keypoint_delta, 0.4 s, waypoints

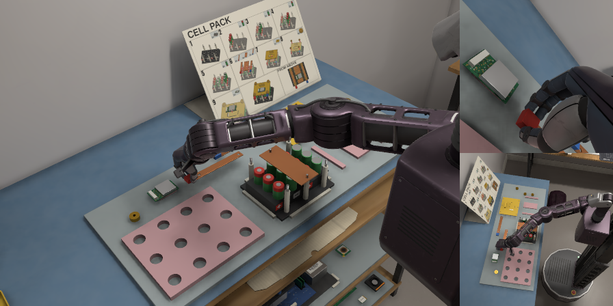R -134 791 851, 9 99 8, -64 0 77, 15, tips 13 27 104, 20 54 105, 5 54 105, -9 35 48, -18 34 43. Base. Camera 1708, -3 65 76, 100 4 0

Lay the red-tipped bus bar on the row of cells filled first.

R523460488488500518500500490t503522491i498487496m499490495r500500500l500500500 B500500500
